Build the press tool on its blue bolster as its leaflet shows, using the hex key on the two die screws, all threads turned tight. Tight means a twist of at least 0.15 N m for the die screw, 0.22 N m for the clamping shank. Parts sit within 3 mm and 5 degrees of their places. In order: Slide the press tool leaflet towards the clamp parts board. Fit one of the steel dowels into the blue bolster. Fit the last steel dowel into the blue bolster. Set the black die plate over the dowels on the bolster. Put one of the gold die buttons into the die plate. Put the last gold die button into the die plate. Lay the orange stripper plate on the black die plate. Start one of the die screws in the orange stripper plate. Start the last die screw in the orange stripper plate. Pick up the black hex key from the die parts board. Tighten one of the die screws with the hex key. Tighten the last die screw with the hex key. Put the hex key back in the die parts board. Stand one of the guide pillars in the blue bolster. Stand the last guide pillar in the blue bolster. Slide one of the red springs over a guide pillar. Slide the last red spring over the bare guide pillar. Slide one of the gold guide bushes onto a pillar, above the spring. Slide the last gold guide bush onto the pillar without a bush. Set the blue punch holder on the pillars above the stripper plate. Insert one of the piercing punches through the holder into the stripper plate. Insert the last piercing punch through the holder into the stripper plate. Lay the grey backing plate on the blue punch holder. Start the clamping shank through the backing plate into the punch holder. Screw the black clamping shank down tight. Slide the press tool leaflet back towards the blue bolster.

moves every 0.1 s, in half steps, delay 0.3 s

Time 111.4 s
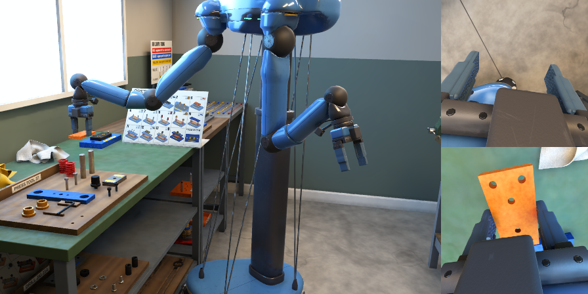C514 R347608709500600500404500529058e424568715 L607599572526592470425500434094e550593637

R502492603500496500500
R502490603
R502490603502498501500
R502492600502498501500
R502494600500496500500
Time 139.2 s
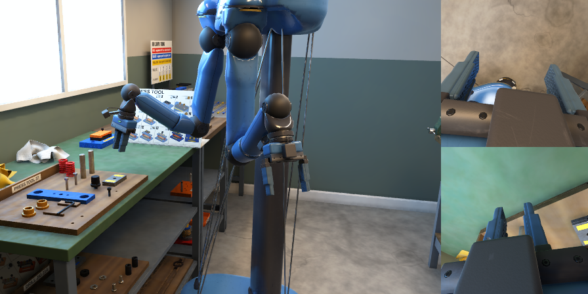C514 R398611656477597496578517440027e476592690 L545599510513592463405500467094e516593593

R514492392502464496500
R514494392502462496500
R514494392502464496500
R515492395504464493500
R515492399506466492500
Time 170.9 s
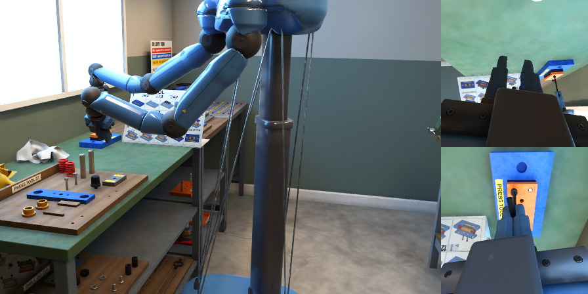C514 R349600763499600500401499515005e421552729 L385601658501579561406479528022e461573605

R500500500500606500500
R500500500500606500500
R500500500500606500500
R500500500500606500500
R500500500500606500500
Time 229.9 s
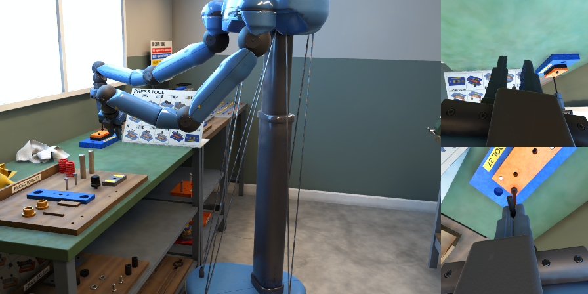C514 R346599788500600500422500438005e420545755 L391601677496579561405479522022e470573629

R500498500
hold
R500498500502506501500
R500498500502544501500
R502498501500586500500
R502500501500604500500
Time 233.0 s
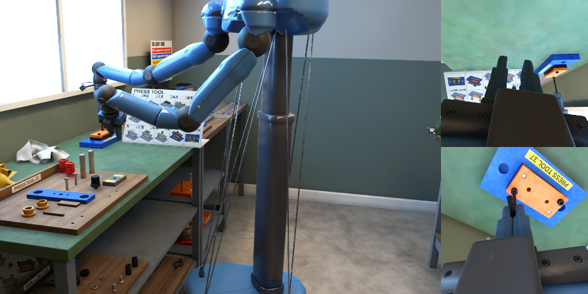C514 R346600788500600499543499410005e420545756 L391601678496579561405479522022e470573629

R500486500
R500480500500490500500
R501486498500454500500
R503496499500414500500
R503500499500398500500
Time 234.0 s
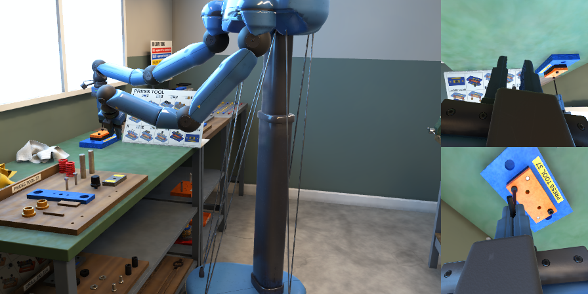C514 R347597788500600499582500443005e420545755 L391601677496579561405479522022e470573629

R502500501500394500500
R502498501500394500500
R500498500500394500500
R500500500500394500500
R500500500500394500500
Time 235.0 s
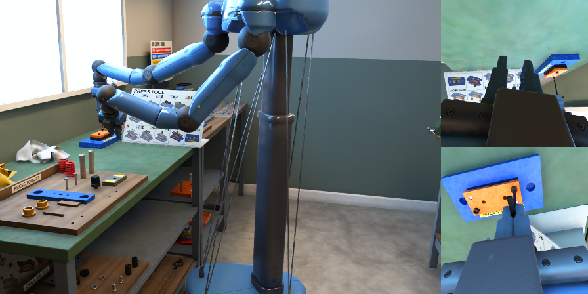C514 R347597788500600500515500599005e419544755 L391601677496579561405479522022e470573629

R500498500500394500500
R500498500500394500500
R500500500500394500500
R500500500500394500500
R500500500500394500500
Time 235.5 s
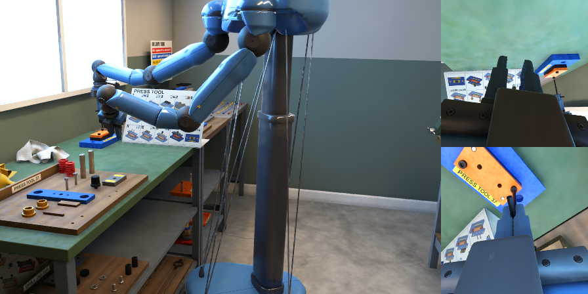C514 R347597788500600501424500565005e420545755 L391601677496579561405479522022e470573629

R500500500500394500500
R500500500500394500500
R500500500500402500500
R502502501500440500500
R502504501500480500500
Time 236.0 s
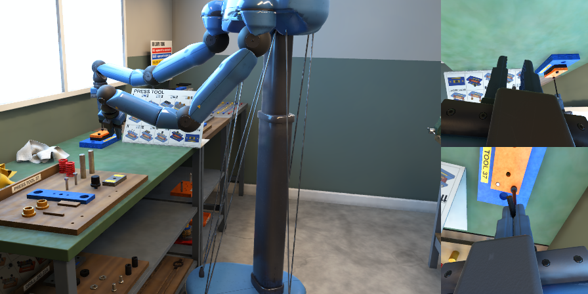C514 R346598788500600501404500471005e420545755 L391601677496579561405479522022e470573629

R501504498
R501502498
R500502500500500500500
R500502500
R500504500
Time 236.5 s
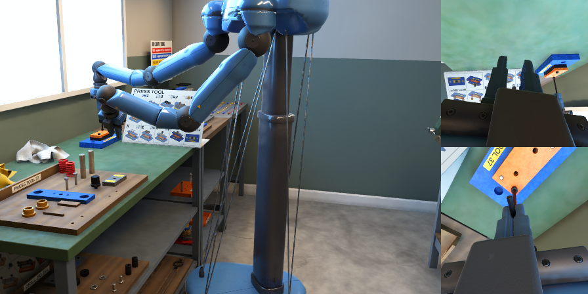C514 R347599788500600501421500438005e420545755 L391601678496579561405479522022e470573629

R500506500
hold
hold
hold
R502498501500544500500
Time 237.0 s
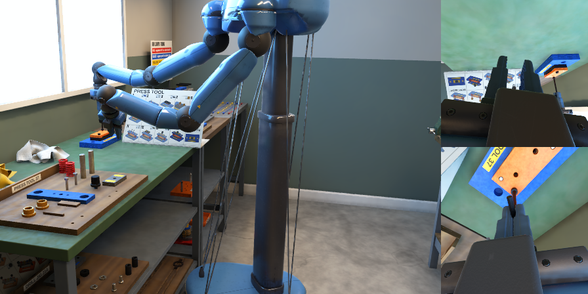C514 R347600788500600500422500438005e420545755 L391601677496579561405479522022e470573629

R502498501500590500500
R502498501500606500500
R500498500502608501500
R500498500502608501500
R500498500500606500500
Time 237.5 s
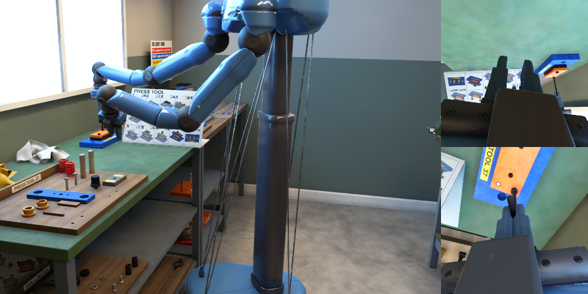C514 R347600788500600500403500477005e420545755 L391601677496579561405479522022e470573629

R500498500500606500500
R500498500500608500500
R500498500502608501500
R500498500502608501500
R500498500502606501500
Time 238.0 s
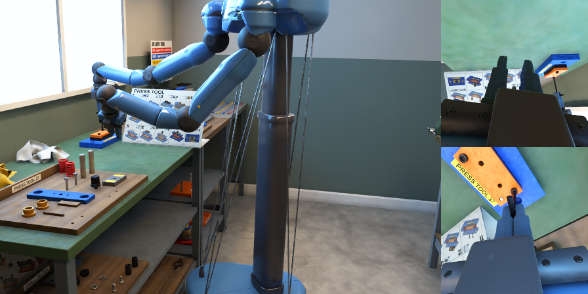C514 R347600788501600500430500571005e420545755 L391601677496579561405479522022e470573629

R500498500499606502500
R500498500499608502500
R500498500502608501500
R500498500502608501500
R500498500500608500500
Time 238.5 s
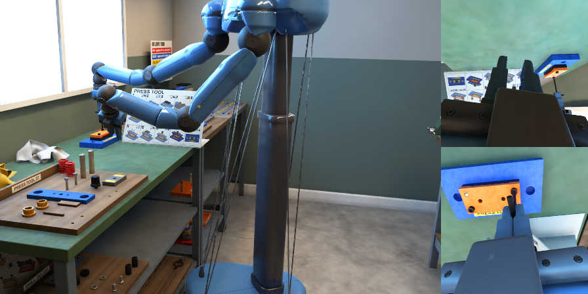C514 R347600788501600500524500597005e419545755 L391601677496579561405479522022e470573629

R500498500500608500500
R500498500502606501500
R500498500502606501500
R499498502501608503500
R499498502501608503500
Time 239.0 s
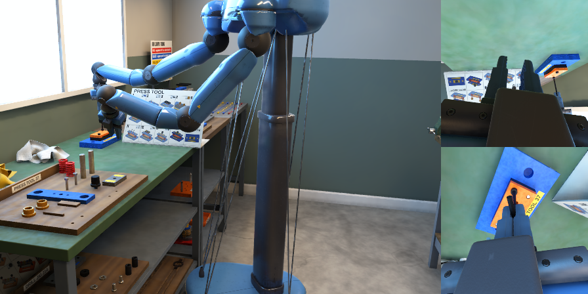C514 R347600787501600500595499530005e419544755 L391601677496579561405479522022e470573629

R499498502500606500500
R499498502500608500500
R502498501502608501500
R502498501502606501500
R502498501500598500500
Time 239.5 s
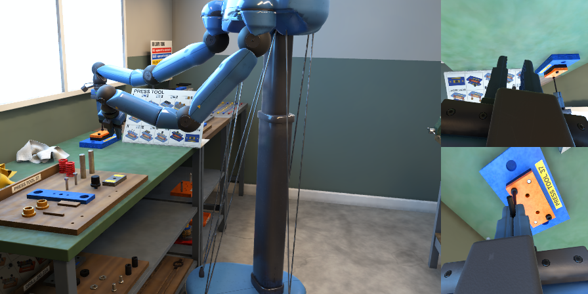C514 R346600788500600499576499435005e419544755 L391601677496579561405479522022e470573629

R502496501500556500500
R500494500500510500500
R500486500502494501500
R500480500502488501500
R501486498500454500500
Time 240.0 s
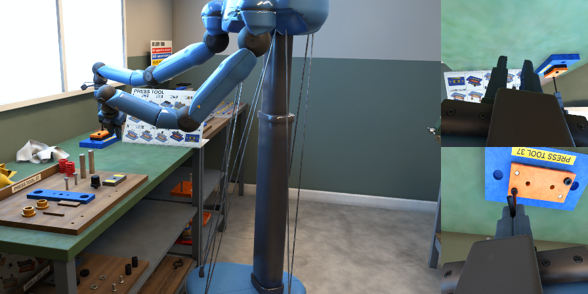C514 R346600788499600499510499401005e420545755 L391601678496579561405479522022e470573629

R501496498501416498500
R500500500500398500500
R500500500498394499500
R503500499500394500500
R503498499500394500500
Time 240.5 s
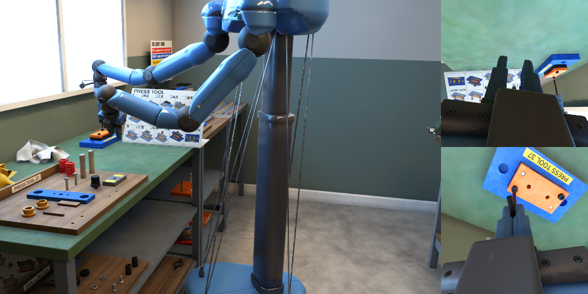C514 R346597788500600500553500415005e420545755 L391601677496579561405479522022e470573629

R503500499500394500500
R500498500500394500500
R500500500500394500500
R500500500500394500500
R503500499501394498500
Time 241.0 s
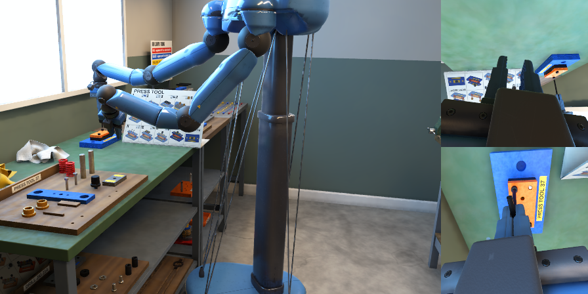C514 R347597788500600500600500500005e420545755 L391601677496579561405479522022e470573629

R502498501501394498500
R500498500500394500500
R500500500500394500500
R502500501500396500500
R502500501500394500500
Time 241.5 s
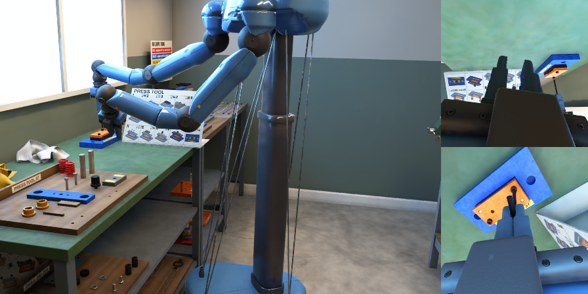C514 R347597788501600500553499585005e419544755 L391601677496579561405479522022e470573629

R502500501500394500500
R500500500500394500500
R500500500500394500500
R500500500500394500500
R500500500500394500500
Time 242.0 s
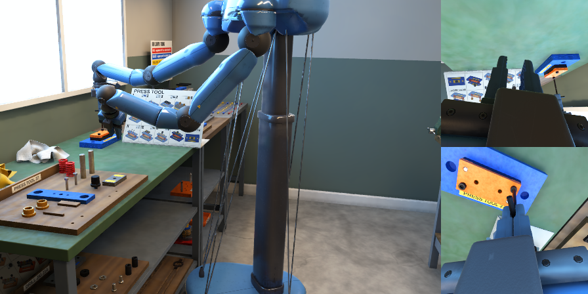C514 R347598788500600501456500590005e420545755 L391601678496579561405479522022e470573629

R500498500500394500500
R500498500500394500500
R500500500500394500500
R500500500500394500500
R500500500500402500500
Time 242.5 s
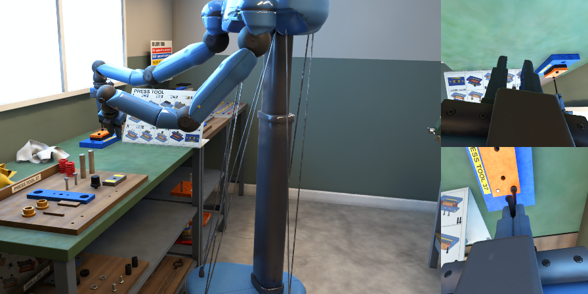C514 R347598788500600501401500511005e420545755 L391601677496579561405479522022e470573629

R501502498500440500500
R501504498500478500500
hold
R502502501
R502504501
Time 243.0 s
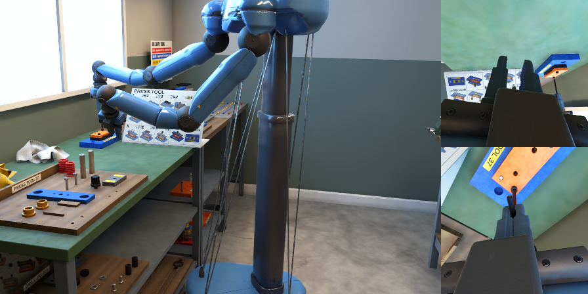C514 R346598788500600500421500438005e420545755 L391601677496579561405479522022e470573629

hold
R500504500
hold
hold
hold
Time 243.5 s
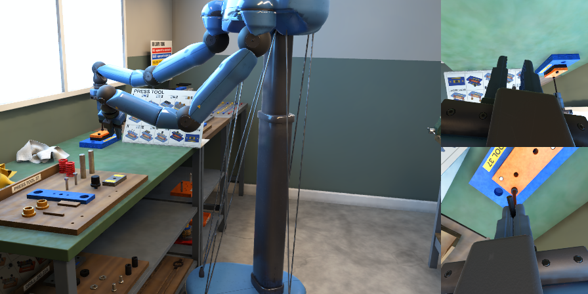C514 R347599788500600500422500438005e420545755 L391601677496579561405479522022e470573629

R500500500500544500500
R502500501500590500500
R502500501502606501500
R502500501502606501500
R500500500500608500500
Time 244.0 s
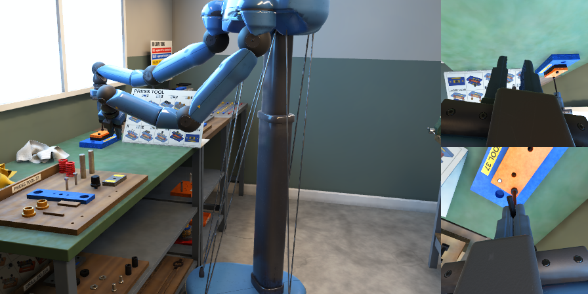C514 R347600788500600500409500458005e420545755 L391601677496579561405479522022e470573629

R500500500500608500500
R500500500500608500500
R500500500502606501500
R500500500502608501500
R500500500500608500500
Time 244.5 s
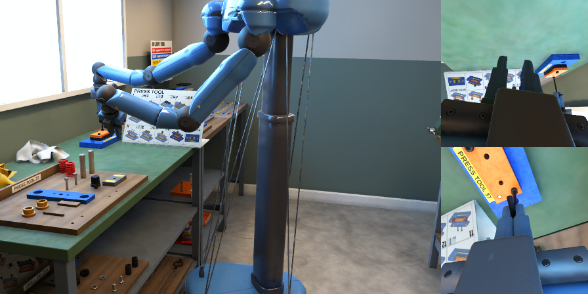C514 R347600788500600501417500555005e420545755 L391601677496579561405479522022e470573629

R500500500500606500500
R500500500500606500500
R500500500502608501500
R500500500502608501500
R500500500499608502500
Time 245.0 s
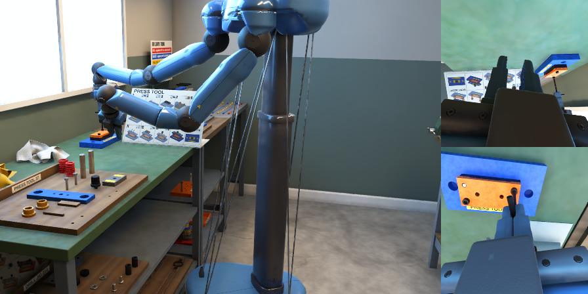C514 R347600788501600500503500600005e419544755 L391601677496579561405479522022e470573629

R500500500499608502500
R500500500500606500500
R499500502500606500500
R499500502500608500500
R499500502502608501500
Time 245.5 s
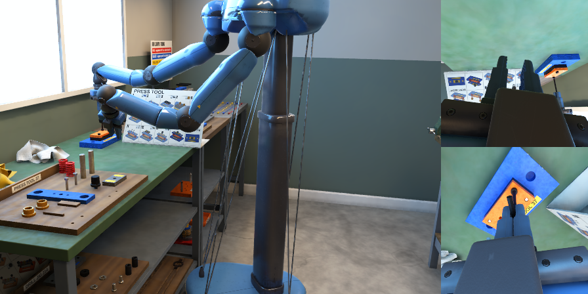C514 R347600787500600500587500549005e420545755 L391601677496579561405479522022e470573629

R500500500502608501500
R499500502502608501500
R499500502500608500500
R501498503500608500500
R502498501500606500500
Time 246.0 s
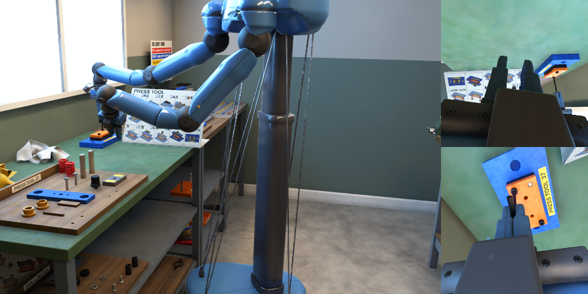C514 R347600787500600500587500451005e420545755 L391601677496579561405479522022e470573629

R502498501502598501500
R500498500502554501500
R500494500500510500500
R500486500500494500500
R500480500500488500500
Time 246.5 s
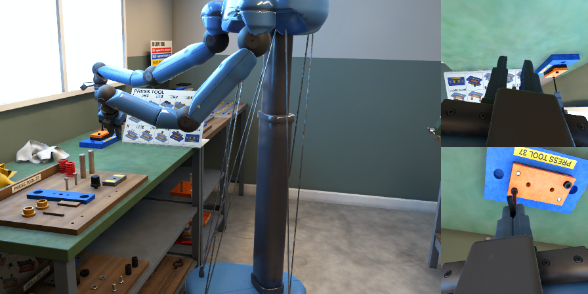C514 R347600788499600500512500401005e420546755 L391601678496579561405479522022e470573629

R500486500500454500500
R501496498500416500500
R503500499500398500500
R501500498500394500500
R500500500500396500500
